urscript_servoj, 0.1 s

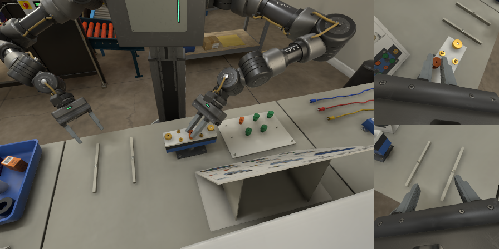R joints 29 66 -49 127 -35 -22 -106, 469 -249 915, 53 55 -65, 71 -71 -1, 72. L joints 79 48 -104 126 -24 -29 -90, 491 116 943, 44 -61 -66, -81 -59 0, 16. Torso joints 763. Camera 867 92 1429, -64 2 -76, 2 100 0
servoj([0.5116, 1.1443, -0.8498, 2.2224, -0.6133, -0.3899, -1.8545]) # right
rq_move(88) # right
servoj([1.3801, 0.8413, -1.8110, 2.2044, -0.4231, -0.5047, -1.5676]) # left
rq_move(217) # left
set_torso([0.763])

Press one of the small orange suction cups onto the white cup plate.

servoj([0.5105, 1.1447, -0.8498, 2.2227, -0.6121, -0.3900, -1.8553]) # right
servoj([1.3963, 0.8349, -1.8108, 2.2067, -0.4465, -0.4993, -1.5378]) # left
rq_move(254) # left
